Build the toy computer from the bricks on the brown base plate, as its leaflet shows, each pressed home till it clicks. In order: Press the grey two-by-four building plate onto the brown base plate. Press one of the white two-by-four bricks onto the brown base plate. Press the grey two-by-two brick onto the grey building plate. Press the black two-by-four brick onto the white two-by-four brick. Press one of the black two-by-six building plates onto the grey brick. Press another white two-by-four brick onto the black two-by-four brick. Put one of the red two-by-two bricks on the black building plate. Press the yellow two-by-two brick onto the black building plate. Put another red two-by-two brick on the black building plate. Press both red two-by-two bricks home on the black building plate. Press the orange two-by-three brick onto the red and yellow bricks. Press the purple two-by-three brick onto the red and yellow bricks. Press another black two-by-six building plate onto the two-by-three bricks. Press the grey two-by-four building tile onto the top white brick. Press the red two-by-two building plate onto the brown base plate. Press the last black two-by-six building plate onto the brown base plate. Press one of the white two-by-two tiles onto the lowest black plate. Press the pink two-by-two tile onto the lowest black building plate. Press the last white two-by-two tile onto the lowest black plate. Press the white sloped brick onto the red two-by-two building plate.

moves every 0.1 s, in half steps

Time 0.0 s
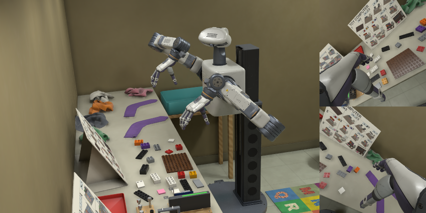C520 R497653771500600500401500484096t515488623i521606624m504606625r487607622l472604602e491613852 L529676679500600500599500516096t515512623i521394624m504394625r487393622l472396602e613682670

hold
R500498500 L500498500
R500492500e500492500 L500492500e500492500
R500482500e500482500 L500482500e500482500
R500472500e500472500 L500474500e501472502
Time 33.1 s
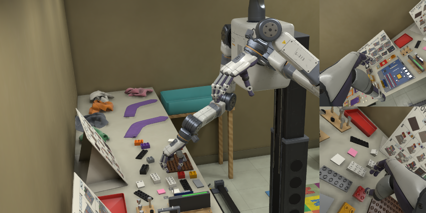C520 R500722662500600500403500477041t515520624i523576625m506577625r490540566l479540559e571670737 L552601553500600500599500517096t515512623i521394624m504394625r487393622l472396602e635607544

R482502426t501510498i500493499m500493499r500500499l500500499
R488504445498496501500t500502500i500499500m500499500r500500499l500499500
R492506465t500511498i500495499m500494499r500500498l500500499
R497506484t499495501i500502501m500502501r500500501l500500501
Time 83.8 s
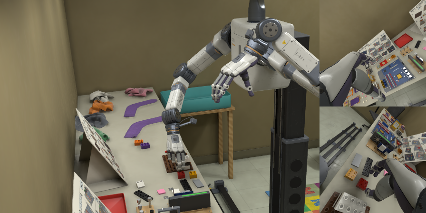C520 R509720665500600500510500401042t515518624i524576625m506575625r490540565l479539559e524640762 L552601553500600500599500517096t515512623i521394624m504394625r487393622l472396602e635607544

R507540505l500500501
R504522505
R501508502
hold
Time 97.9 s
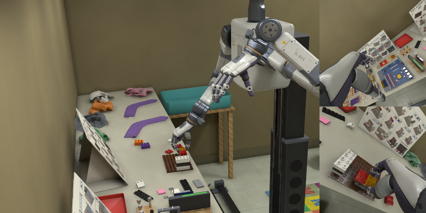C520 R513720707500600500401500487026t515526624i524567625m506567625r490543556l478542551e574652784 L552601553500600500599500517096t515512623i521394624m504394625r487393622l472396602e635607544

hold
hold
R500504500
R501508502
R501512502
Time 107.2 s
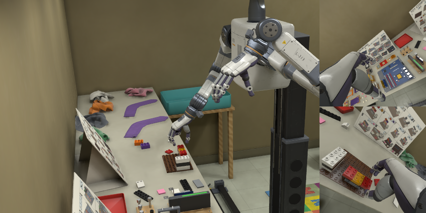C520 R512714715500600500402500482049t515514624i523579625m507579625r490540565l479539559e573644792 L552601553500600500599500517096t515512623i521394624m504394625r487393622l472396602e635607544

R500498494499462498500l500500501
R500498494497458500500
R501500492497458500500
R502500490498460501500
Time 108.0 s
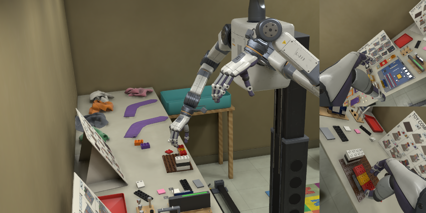C520 R513714711500600499425499433049t515514624i523579625m507579625r490540566l478539560e561632798 L552601553500600500599500517096t515512623i521394624m504394625r487393622l472396602e635607544

R504500486498460501500
R503500487498458501500
R501500489498458501500
R499500490497458500500e441464495
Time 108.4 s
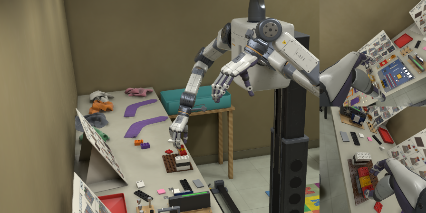C520 R513714709500600498447498415049t515514624i523579625m507579625r490540566l478539560e553628798 L552601553500600500599500517096t515512623i521394624m504394625r487393622l472396602e635607544

R501500492499460498500
R500500494500460500500
R502500496498460501500
R502502496498458501500
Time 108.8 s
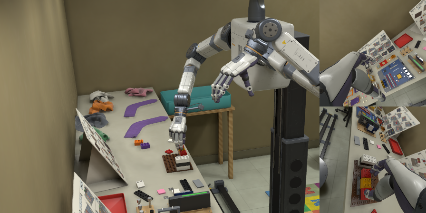C520 R513714707500600497471497404049t515514624i523579625m507579625r490540566l478539560e542621796 L552601553500600500599500517096t515512623i521394624m504394625r487393622l472396602e635607544

R502502499498458501500
R500504500498458501500
R498504501498460501500
R500506500498464501500
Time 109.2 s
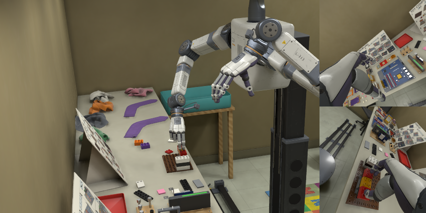C520 R513714708500600496499496400049t515514624i523579625m507579625r490540566l478539560e534616793 L552601553500600500599500517096t515512623i521394624m504394625r487393622l472396602e635607544

R502504499497470500500
R503504497499482498500
hold
R500500500500498500500
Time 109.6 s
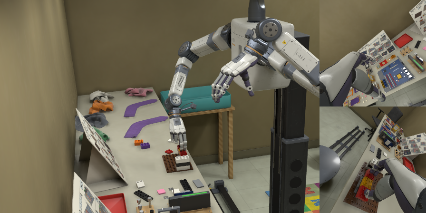C520 R513715707501600495513495401049t515515624i523579625m507579625r490540566l478539560e533618791 L552601553500600500599500517096t515512623i521394624m504394625r487393622l472396602e635607544

hold
hold
hold
R500504500
R500510500
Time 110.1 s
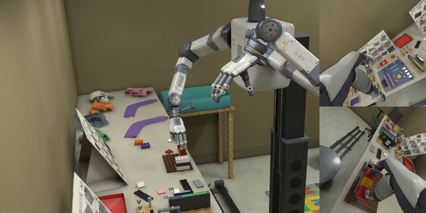C520 R513715707501600495513495401049t515514624i523579625m507579625r490540566l478539560e533618791 L552601553500600500599500517096t515512623i521394624m504394625r487393622l472396602e635607544

R500514497
R500516497
R502518499
R500522500500500500500t499502500
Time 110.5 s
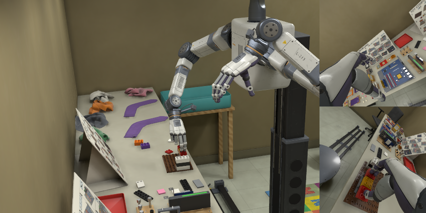C520 R513717707500600495513495401050t516513624i523578625m506578625r490540566l478539560e533619791 L552601553500600500599500517096t515512623i521394624m504394625r487393622l472396602e635607544

R501524502
R501526502502500499500t498503500i501501500m500501500
R503528503
R501528504502500499500t498504500
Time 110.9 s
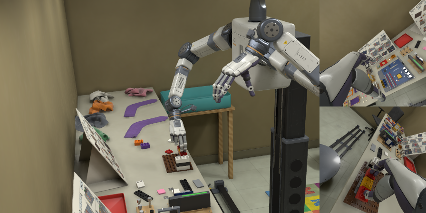C520 R513717706500600496513496401051t516512624i524578625m507578624r490540566l478539560e532619790 L552601553500600500599500517096t515512623i521394624m504394625r487393622l472396602e635607544

R502530506502500499500t498505500i500502501
Rm499501501
R504530505502500499500t497505500i500502501
Rm499502502
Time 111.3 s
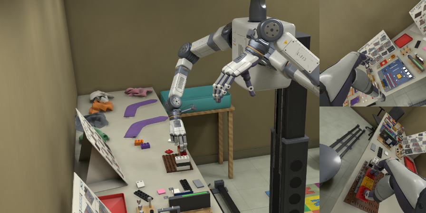C520 R513717707500600497512497401049t515513624i523577625m506578624r490540566l478539560e532619790 L553601553500600500599500517096t515512623i521394624m504394625r487393622l472396602e635607544

R504530505502498499500t498505501i501503501m500502502
R504530505502498499500t498506501i501504501
R504530507m500503502
R505530506503500497500
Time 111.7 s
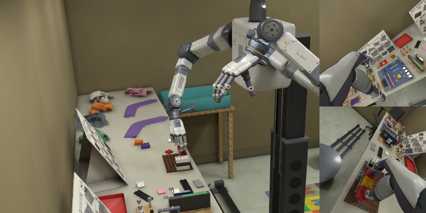C520 R513717707500600498512498401048t516514625i524577626m506578625r490540566l478539560e532619790 L552601553500600500599500517096t515512623i521394624m504394625r487393622l472396602e635607544

Ri501504501
Rm500503501
Rt497504499i501505500
hold
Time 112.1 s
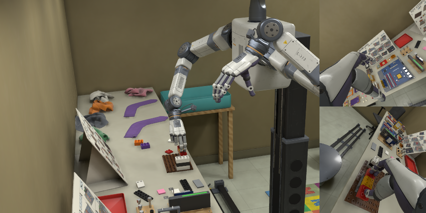C520 R513717707501600499512499401047t515516625i524578626m506578625r490540566l478539560e532619790 L552601553500600500599500517096t515512623i521394624m504394625r487393622l472396602e635607544

Rm500504501
R505528503
R504514499t497503500
R502500496i501505500
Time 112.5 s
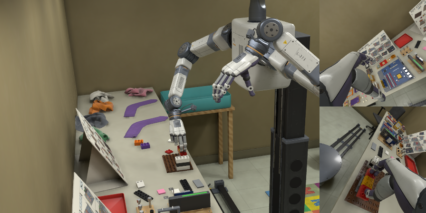C520 R513717707501600499512499401047t514517624i524579625m506579625r490540566l478539560e532619790 L552601553500600500599500517096t515512623i521394624m504394625r487393622l472396602e635607544

R500488494
R497476497t499500500i500503500
R488466507500504500500t502497500i499500500m500499500
R477464519501508502500i499497500m500497499
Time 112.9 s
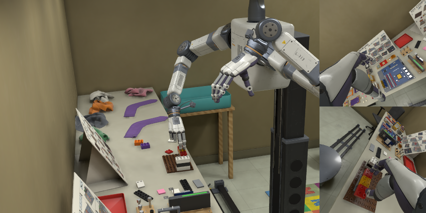C520 R512712708501600499511499401050t514517624i524582625m506581626r490540566l478539560e532616791 L552601553500600500599500517096t515512623i521394624m504394625r487393622l472396602e635607543

R465470527501510502500t502497500i500496500
R458480530501510502500i500497500
R453484531500510500500
R456486535502510499500
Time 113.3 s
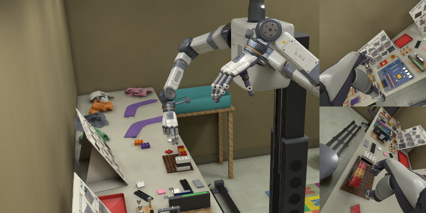C520 R504708714501600500504500400049t515515624i524579625m506579625r490540566l478539560e534613794 L551601553500600500599500517096t515512623i521394624m504394625r487393622l472396602e635607544

R460492531500508500500
R468500524501506502500
R480504514
hold
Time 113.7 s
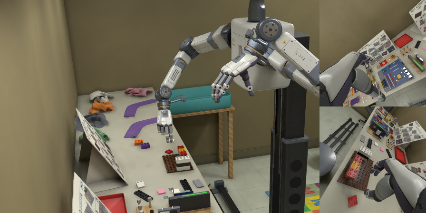C520 R498707718500600500500500400049t515515624i524579625m506579625r490540566l478539560e535612795 L552601553500600500599500517096t515512623i521394624m504394625r487393622l472396602e635607544

hold
hold
hold
hold
Re513514503
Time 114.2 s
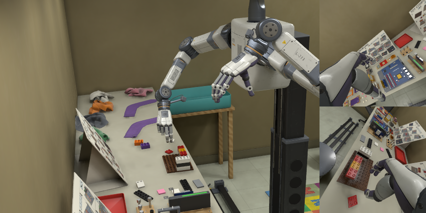C520 R498707718500600500500500400049t515515624i524579625m506579625r490540566l478539560e535612795 L552601553500600500599500517096t515512623i521394624m504394625r487393622l472396602e635607544

Re522526505
R501502502e531536506
Re529536504
Re530536501
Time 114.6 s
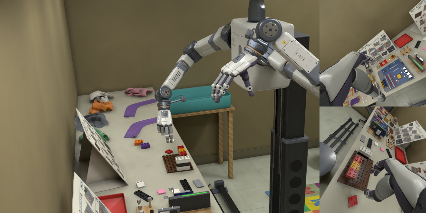C520 R498708718500600500500500400049t515515624i524579625m506579625r490540566l478539560e539618796 L552601553500600500599500517096t515512623i521394624m504394625r487393622l472396602e635607544

Re530538498
Re533538499
Re530540496
Re530540493
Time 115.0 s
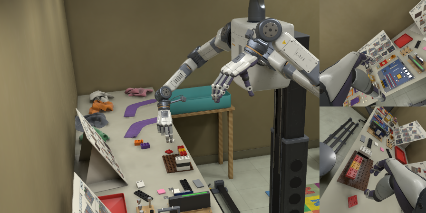C520 R498708718500600500500500400049t515515624i524579625m506579625r490540566l478539560e545625796 L552601553500600500599500517096t515512623i521394624m504394625r487393622l472396602e635607544

Re532540491
Re534544487
Re536546483
Re537550479
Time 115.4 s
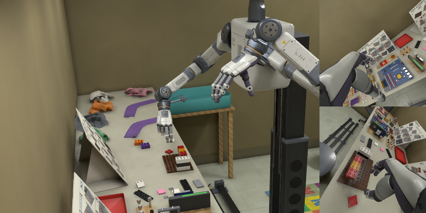C520 R498707718501600500500500400049t515515624i524579625m506579625r490540566l478539560e552634793 L552601553500600500599500517096t515512623i521394624m504394625r487393622l472396602e635607544

Re538552476
Re533546475
hold
hold
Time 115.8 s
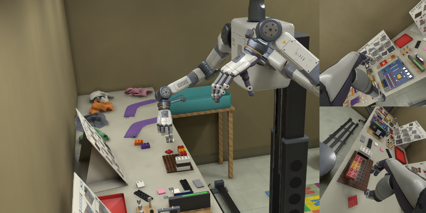C520 R498708718500600500500500400049t515515624i524579625m506579625r490540566l478539560e558642789 L552601553500600500599500517096t515512623i521394624m504394625r487393622l472396602e635607544

hold
hold
R491502508500510500500t500501500
R484504516500522500500t501509499i500495499m500496499r500500499l501500499
R481506521500532500500t500504500i500495500m500495500r500499500l501500500
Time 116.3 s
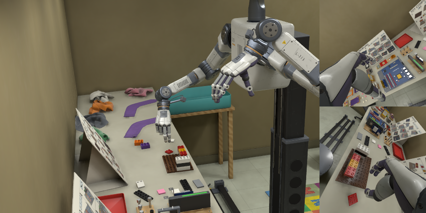C520 R496708720501600500491500400042t515519624i524576625m506577625r490540566l479539559e559642790 L552601553500600500599500517096t515512623i521394624m504394625r487393622l472396602e635607544

R481508521500538500500t501509499i500495500m500495499r500500499l500500499
R480506520500542500500t501519496i499490499m500490498r500500497l500500498
R481508518500542500500t500504500i500498500m500498500r500501500l500500501
R480506520500542500500t499493501i500502500m500502501r500500501
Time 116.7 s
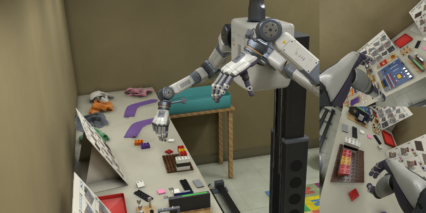C520 R493710723501600500464500407025t516530623i523570625m506570624r490540565l479539559e563641791 L552601553500600500599500517096t515512623i521394624m504394625r487393622l472396602e635607544

R480506520500542500500r500500502
R480506520500542500500
R480506520500542500500e526516494
R481508521500542500500
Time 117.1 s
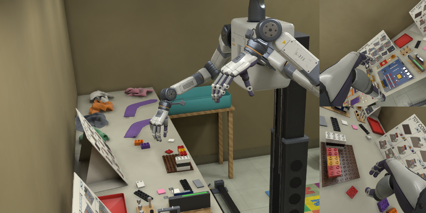C520 R489711727501600499439500421038t515520624i524573625m506574625r490540566l479539560e567643791 L552601553500600500599500517096t515512623i521394624m504394625r487393622l472396602e635607544

R480506520500542500500
R480506520501542502500
R480506520501542502500
R480506520501542502500
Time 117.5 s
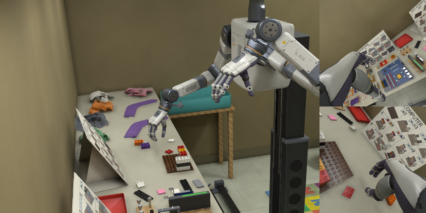C520 R485712731501600499419500441038t515520624i523573625m506574625r490540566l479539560e572647788 L552601553500600500599500517096t515512623i521394624m504394625r487393622l472396602e635607544

R481508518500542500500
R481508518500542500500
R481508521502542499500
R480506520500542500500
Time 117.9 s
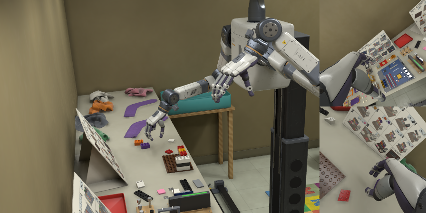C520 R481713735501600499406501466038t515520624i523573625m506574625r490540566l479539560e576653782 L552601553500600500599500517096t515512623i521394624m504394625r487393622l472396602e635607544

R480506520500542500500
R480506520501542502500
R480506520503540500500
R480506520502540499500
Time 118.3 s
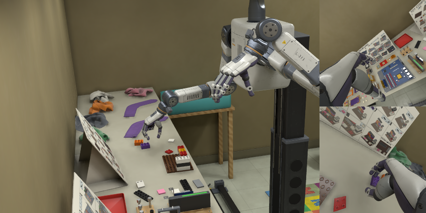C520 R477715739501600499400501494038t515520624i523573625m506574625r490540566l479539560e578660772 L552601553500600500599500517096t515512623i521394624m504394625r487393622l472396602e635607544

R480506520500542500500
R480508520501542502500
R480508520501542502500
R480506520502542499500
